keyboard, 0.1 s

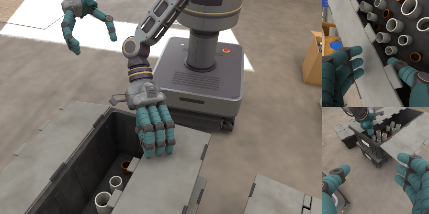R -277 571 1063, 38 55 -74, -90 5 -43, 133, tips 0 -88 232, 37 73 234, 0 73 234, -37 73 234. L -13 724 606, 18 68 -71, -37 71 60, 69, tips 0 50 232, 37 -48 235, 0 -48 235, -37 -48 235. Camera 1213, 1 66 75, 100 -2 0

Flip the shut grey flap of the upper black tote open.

R> a1 f2 s6 i4 e1 l1 x21 thumb 0 4 0 index 0 -4 0 middle 0 -4 0 ring 0 -4 0 L> d8 r9 w5 q4 j3
